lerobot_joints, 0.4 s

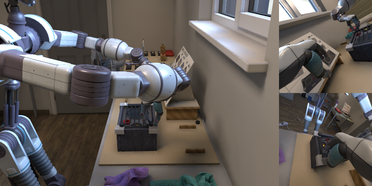R joints 95 32 -98 81 125 -87 -103, 636 -86 1009, -2 0 -100, -85 53 2, 15, tips 21 41 152, 34 77 155, 9 76 154. L joints 59 74 -62 99 134 -27 -65, 681 355 1035, 32 -35 -88, -58 67 -47, 58, tips 22 -18 153, 34 -97 155, 9 -97 155. Torso joints 552. Base. Camera 607 -1193 1588, -2 93 -37, 100 1 -3
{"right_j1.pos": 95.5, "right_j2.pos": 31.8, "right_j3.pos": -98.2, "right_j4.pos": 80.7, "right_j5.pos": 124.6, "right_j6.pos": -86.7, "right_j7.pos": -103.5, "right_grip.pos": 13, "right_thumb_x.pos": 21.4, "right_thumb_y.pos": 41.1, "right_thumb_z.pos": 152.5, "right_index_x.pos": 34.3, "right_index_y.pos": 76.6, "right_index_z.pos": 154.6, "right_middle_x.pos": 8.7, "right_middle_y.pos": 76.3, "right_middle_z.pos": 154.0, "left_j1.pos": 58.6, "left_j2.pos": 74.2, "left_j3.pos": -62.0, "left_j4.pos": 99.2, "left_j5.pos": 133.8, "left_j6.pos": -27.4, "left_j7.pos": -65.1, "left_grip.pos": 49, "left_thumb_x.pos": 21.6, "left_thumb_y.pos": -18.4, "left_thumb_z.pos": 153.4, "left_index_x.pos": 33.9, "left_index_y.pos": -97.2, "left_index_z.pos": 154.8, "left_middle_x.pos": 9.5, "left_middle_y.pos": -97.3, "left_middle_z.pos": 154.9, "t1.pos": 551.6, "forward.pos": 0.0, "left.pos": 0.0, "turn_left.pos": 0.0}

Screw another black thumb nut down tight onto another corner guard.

{"right_j1.pos": 97.4, "right_j2.pos": 44.3, "right_j3.pos": -101.3, "right_j4.pos": 95.9, "right_j5.pos": 120.4, "right_j6.pos": -53.3, "right_j7.pos": -62.2, "right_grip.pos": 0, "right_thumb_x.pos": 23.2, "right_thumb_y.pos": 55.6, "right_thumb_z.pos": 147.7, "right_index_x.pos": 32.3, "right_index_y.pos": 66.6, "right_index_z.pos": 151.6, "right_middle_x.pos": 8.3, "right_middle_y.pos": 69.8, "right_middle_z.pos": 151.4, "left_j1.pos": 58.6, "left_j2.pos": 74.2, "left_j3.pos": -61.9, "left_j4.pos": 99.1, "left_j5.pos": 133.8, "left_j6.pos": -27.5, "left_j7.pos": -65.1, "left_grip.pos": 49, "left_thumb_x.pos": 21.3, "left_thumb_y.pos": -18.0, "left_thumb_z.pos": 153.4, "left_index_x.pos": 34.0, "left_index_y.pos": -97.3, "left_index_z.pos": 154.8, "left_middle_x.pos": 9.4, "left_middle_y.pos": -97.3, "left_middle_z.pos": 154.8, "t1.pos": 550.7, "forward.pos": 0.2, "left.pos": 0.1, "turn_left.pos": 0.0}
